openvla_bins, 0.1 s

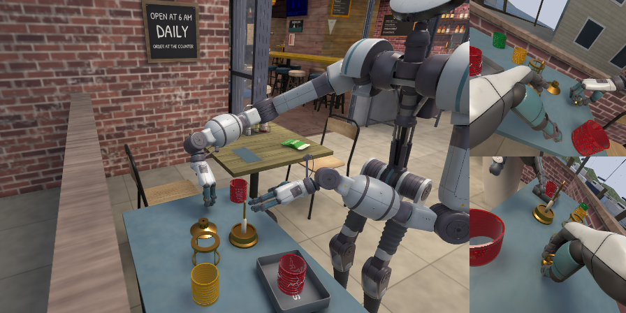R -115 188 1178, -1 92 39, 34 37 -86, 18, tips 21 38 153, 33 75 155, 9 77 154. L 112 161 1079, -68 29 68, 60 -32 74, 112, tips 21 8 153, 34 -124 155, 10 -125 155. Camera 694, 2 -91 -41

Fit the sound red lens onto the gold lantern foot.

128 128 128 128 128 128 6 128 128 128 128 128 128 128 128 128 122 122 144 128 132 130 241 128 128 128 128 128 128 128 128 128
